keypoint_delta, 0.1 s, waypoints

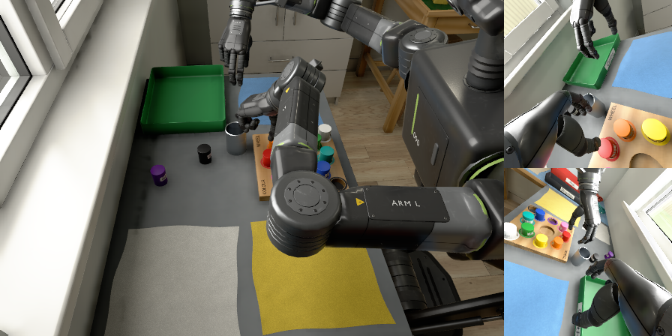R -27 544 862, 0 100 0, -24 0 -97, 78, tips 15 0 124, 24 93 126, 6 94 126, -10 40 66, -21 39 59. L 21 584 657, 0 100 0, 82 0 -57, 52, tips 15 -13 124, 24 -80 125, 6 -81 126, -10 -40 66, -21 -39 60. Base. Camera 687, 0 74 67, 100 0 0

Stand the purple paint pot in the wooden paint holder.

R500500501498501494501499502t500500500i500499500m500499500r500500500l500501499 L443502471509500506492501495t500501500i500499500m500500500r500500500l500500500
